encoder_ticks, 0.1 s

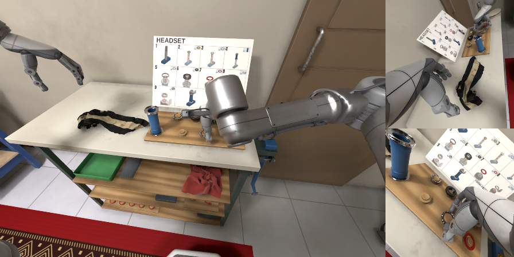R joints 85 44 -74 137 54 -93 100, 521 -3 28, 0 0 -100, 99 17 0, 21, tips 15 24 122, 18 73 124, 7 49 68, -11 47 61. L joints 51 96 -24 98 121 -80 -26, 555 482 176, 0 0 -100, -64 77 0, 81, tips 11 -2 134, 25 -100 136, 7 -100 135, -11 -100 131. Torso joints 482. Base. Head 5 42. Camera 137 9 391, 74 6 -67, 9 -100 0
3012,2547,1210,3604,2668,985,3182,21,15,24,122,18,73,124,7,49,68,-11,47,61,2634,3137,1780,3161,3422,1134,1752,81,11,-2,134,25,-100,136,7,-100,135,-11,-100,131,482,0,0,2048,2106,2525

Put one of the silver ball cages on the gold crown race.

3020,2551,1220,3604,2683,982,3179,5,16,34,120,20,63,120,7,48,69,-11,47,60,2634,3137,1780,3161,3422,1134,1752,81,11,-1,134,25,-100,135,7,-100,135,-11,-100,131,482,0,0,2048,2106,2525
